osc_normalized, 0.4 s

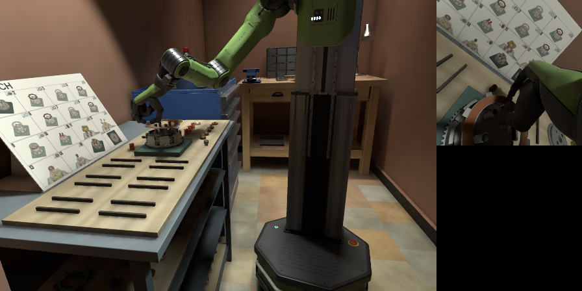R 460 -497 917, -6 -6 -100, 24 -97 4, 5, tips 17 32 107, 19 60 108, 6 44 66, -10 41 59. Base. Camera 1164 86 1121, -86 -41 -31, -41 91 -5

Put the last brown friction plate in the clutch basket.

[0.000, -0.001, -0.155, 0.039, -0.008, 0.003, 0.99, 0.000, 0.000, 0.000, 0.000, 0.000, 0.000, 0.000, 0.000, 0.000, 0.000, 0.000, 0.000, 0.000, 0.000, 0.000]
